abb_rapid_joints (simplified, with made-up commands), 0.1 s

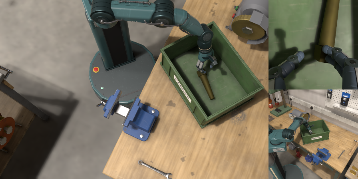R joints 11 -76 85 51 146 -36 -6, 457 369 62, 38 5 -92, 14 -99 0, 33, tips 0 -23 122, 10 22 123, -10 27 123. Torso joints 907. Camera 934 -79 1468, -34 5 -94, 33 94 -7
MoveAbsJ [10.9,-76.5,85.4,50.6,146.3,-36.1,-6.5], v10, fine, tool0;
g_MoveTo 32.8;
Set_thumb [0.0,-22.7,122.3];
Set_index [9.7,21.5,123.4];
Set_middle [-9.7,27.4,123.0];
Set_torso [907.3];

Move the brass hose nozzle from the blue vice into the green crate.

MoveAbsJ [11.3,-76.4,87.0,50.1,145.7,-34.6,-5.6], v80, fine, tool0;
g_MoveTo 40.4;
Set_thumb [0.0,-23.0,122.5];
Set_index [9.7,21.9,123.2];
Set_middle [-9.7,42.4,127.0];
Set_torso [906.3];
